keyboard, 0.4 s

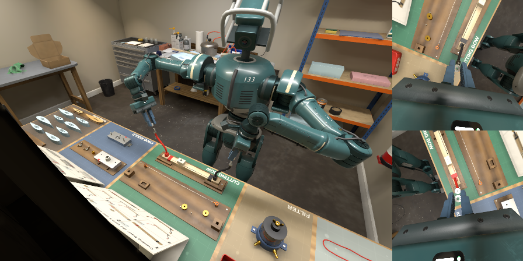R -212 516 716, 34 89 -30, -66 0 -75, 15. L 148 507 491, -25 96 8, 32 1 95, 14. Base. Camera 740, 1 62 79, 100 -1 0

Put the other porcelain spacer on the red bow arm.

R> x15 L> d14 f8 e1 x14
